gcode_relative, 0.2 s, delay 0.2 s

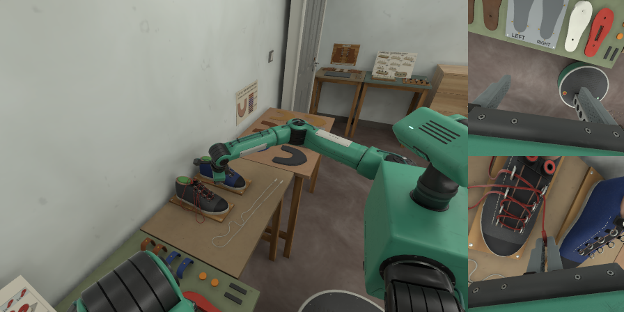R 747 -149 125, 26 -27 -93, 50 -78 37, 6. L 456 533 367, 0 0 -100, 0 -100 0, 110. Base. Camera 314 599 817, 35 -76 -54, -91 -41 -2

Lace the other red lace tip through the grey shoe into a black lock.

T1 G91 G1 X-29.6 Y5.9 Z-11.6 A3.5 B-0.2 C-13.7 S0.5
